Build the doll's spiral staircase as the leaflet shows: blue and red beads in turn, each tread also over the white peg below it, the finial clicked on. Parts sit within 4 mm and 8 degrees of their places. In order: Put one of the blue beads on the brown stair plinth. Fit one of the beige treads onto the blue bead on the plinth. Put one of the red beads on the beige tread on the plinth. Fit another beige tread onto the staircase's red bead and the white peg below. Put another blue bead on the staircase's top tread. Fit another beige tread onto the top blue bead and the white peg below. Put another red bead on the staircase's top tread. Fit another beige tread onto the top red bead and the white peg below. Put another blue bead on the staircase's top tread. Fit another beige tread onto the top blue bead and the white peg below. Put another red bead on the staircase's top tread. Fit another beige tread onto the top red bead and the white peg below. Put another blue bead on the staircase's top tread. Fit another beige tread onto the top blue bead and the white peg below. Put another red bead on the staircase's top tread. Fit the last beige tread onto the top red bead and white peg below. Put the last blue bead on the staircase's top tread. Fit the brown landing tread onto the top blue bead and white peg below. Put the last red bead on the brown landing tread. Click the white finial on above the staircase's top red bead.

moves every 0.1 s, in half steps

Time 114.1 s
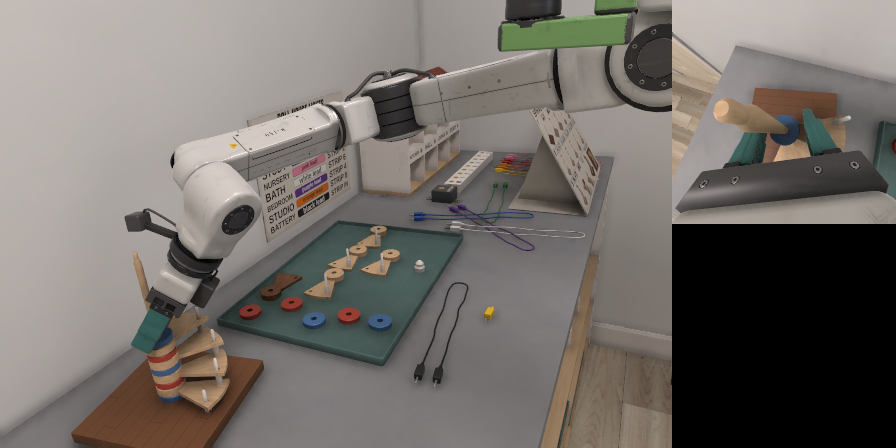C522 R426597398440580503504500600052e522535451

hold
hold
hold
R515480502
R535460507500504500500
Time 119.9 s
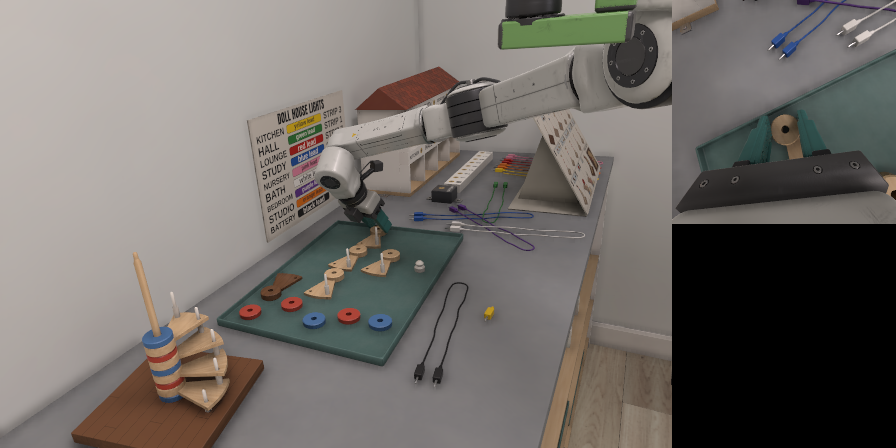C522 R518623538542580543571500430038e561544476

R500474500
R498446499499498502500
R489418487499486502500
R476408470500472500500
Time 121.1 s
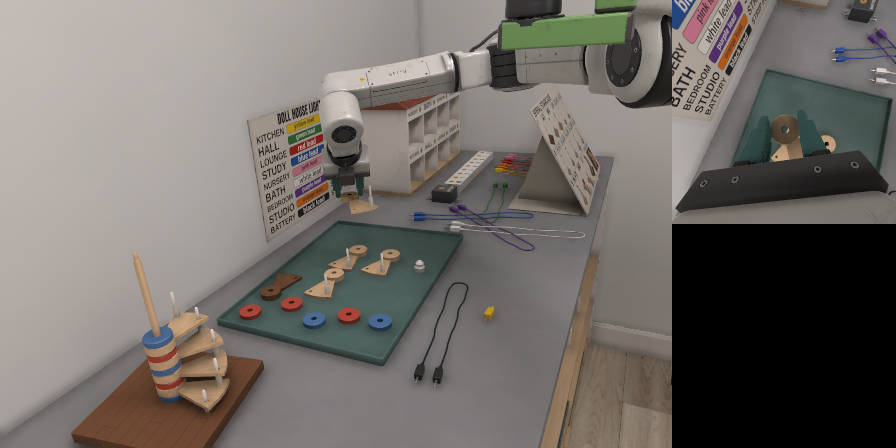C522 R499588512498580560600500503038e581525485

R453466435500444500500
R454468433499446502500
R454468433499446502500
R454470433500444500500
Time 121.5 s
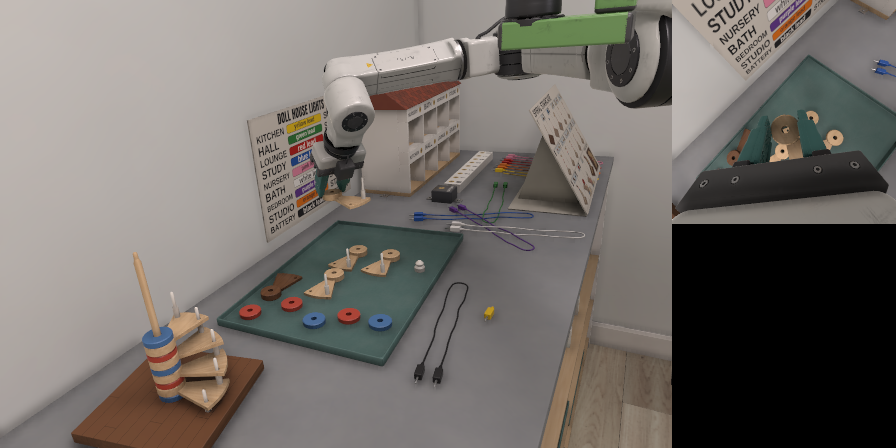C522 R489581497474580554590500543038e584520485

R455472431500444500500
R455472431500444500500
R455472431499444502500
R454472428499446502500
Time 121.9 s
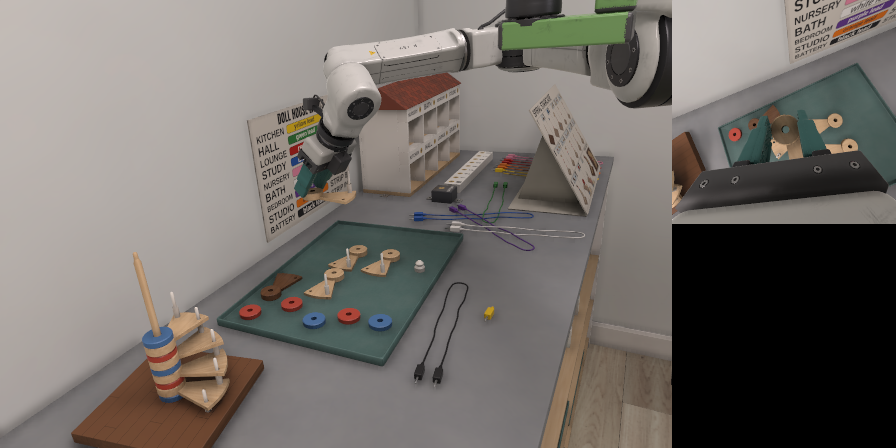C522 R479576482454580539565500576038e584517485

R454474428500446500500
R454474428500444500500
R456474429497444501500
R458476430497444501500
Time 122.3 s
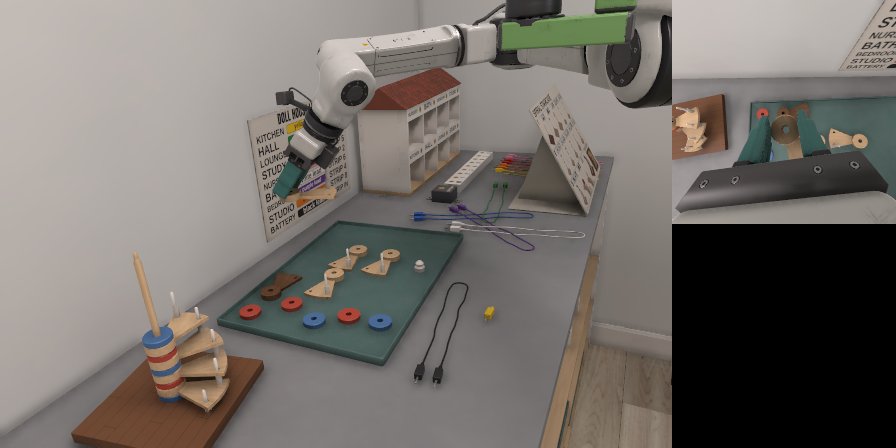C522 R471571469443580521534499594038e581516485

R457478428500444500500
R457478428500446500500
R458478426500446500500
R458478426499444502500
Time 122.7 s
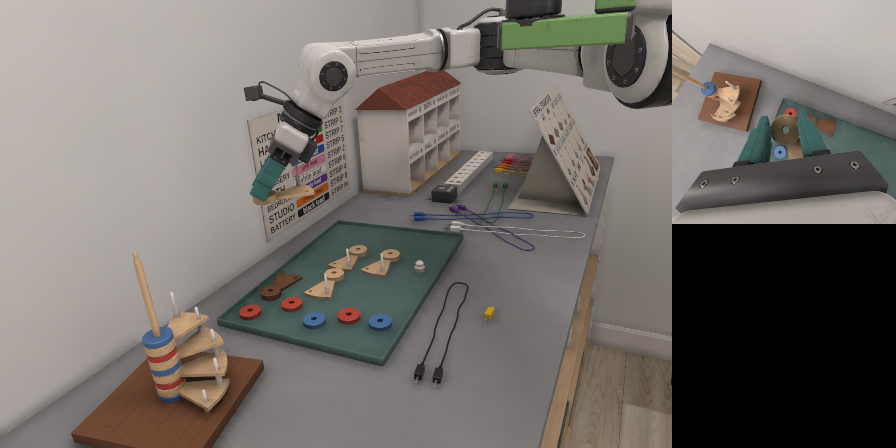C522 R461566453440580496493500600038e573518484

R458478426499444502500
R460480427500444500500
R461482425500444500500
R459482424500444500500
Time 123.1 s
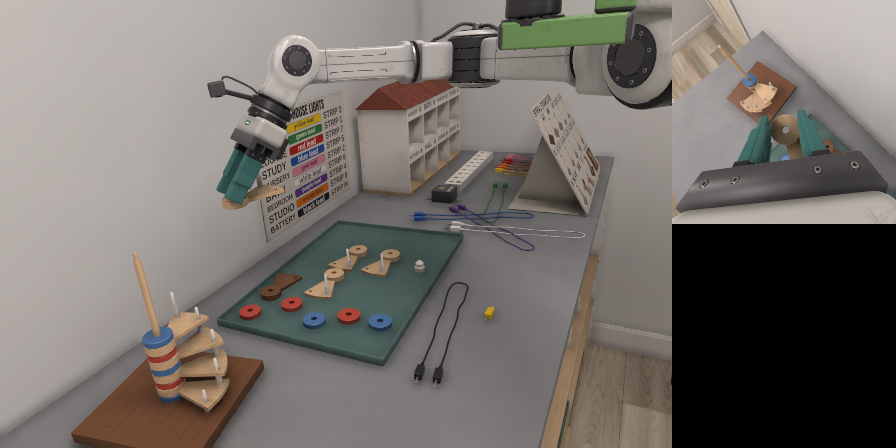C522 R451561435449580469449500586038e559522480

R459484424500444500500
R459484424501446503500
R457486423501446503500
R458488422500446500500
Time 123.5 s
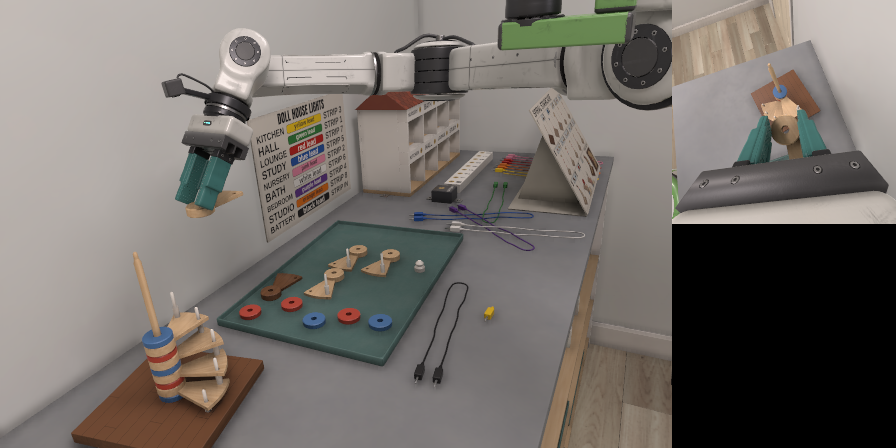C522 R442558419465580451419500558038e541525470

R458490419500446500500
R455494420502448501500
R456500425502458501500
R463506434500468500500
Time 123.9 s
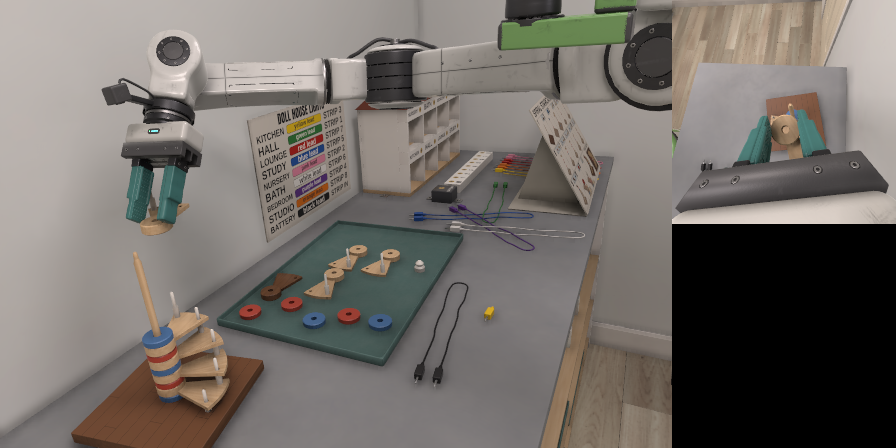C522 R433557402486580442403500524038e521523452

R474508454499482502500
R484508472501492503500
R493504489
hold
